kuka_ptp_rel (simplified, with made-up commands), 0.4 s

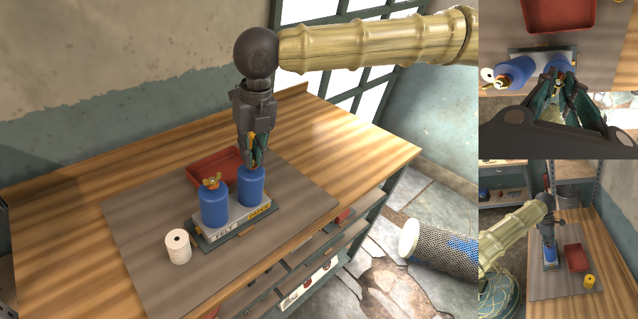R joints 123 24 75 99 -59 -85 -106, 675 73 200, -1 0 -100, -7 -100 0, 16. Torso joints 470. Camera 247 270 593, 71 -27 -65, -35 -94 1

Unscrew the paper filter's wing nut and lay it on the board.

PTP_REL {A1 0.36, A2 0.03, A3 0.76, A4 -0.72, A5 0.50, A6 -1.13, A7 -0.27}
GRIP(9.0)
